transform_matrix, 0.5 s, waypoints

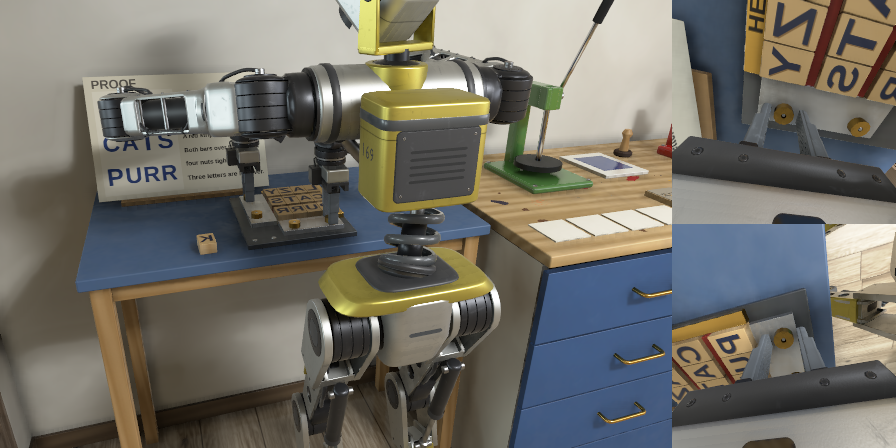R 229 50 41, 0 -1 -100, -100 3 0, 34. L 410 199 41, 0 0 -100, -100 2 0, 34. Base. Camera -779 378 490, 87 -29 -41, -32 -95 1
right matrix: -0.032 -0.999 0.000 0.229 -0.999 0.032 -0.005 0.050 0.005 0.000 -1.000 0.041; gripper: 0.034
left matrix: -0.018 -1.000 0.000 0.410 -1.000 0.018 0.000 0.199 0.000 0.000 -1.000 0.041; gripper: 0.034
base: 0.000 0.000 0.000

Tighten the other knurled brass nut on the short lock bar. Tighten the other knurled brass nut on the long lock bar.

right matrix: -0.077 -0.997 -0.001 0.229 -0.997 0.077 -0.005 0.050 0.005 0.000 -1.000 0.040; gripper: 0.018
left matrix: -0.062 -0.998 0.000 0.410 -0.998 0.062 0.000 0.199 0.000 0.000 -1.000 0.040; gripper: 0.017
